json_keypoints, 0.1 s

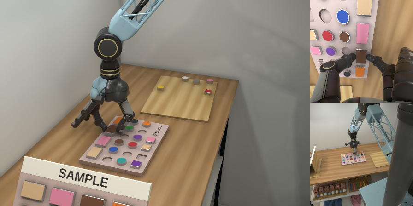R 802 48 37, 0 0 -100, 98 -21 0, 29, tips 0 -28 176, 30 113 167, 0 24 178, -30 103 172. Camera 584 1146 694, 7 -89 -46, -100 -9 3
{"arm": {"points": [802.2, 48.3, 157.4, 777.9, 53.5, 37.5, 825.5, 43.5, 37.3], "thumb": [0.0, -27.8, 175.8], "index": [30.3, 112.7, 167.0], "middle": [0.0, 24.1, 177.9], "ring": [-30.3, 103.0, 171.9]}}

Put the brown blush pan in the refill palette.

{"arm": {"points": [801.7, 48.2, 156.5, 775.9, 53.7, 36.6, 826.8, 43.0, 36.5], "thumb": [0.0, -30.2, 175.7], "index": [30.3, 113.2, 166.8], "middle": [0.0, 25.3, 178.0], "ring": [-30.3, 103.5, 171.5]}}
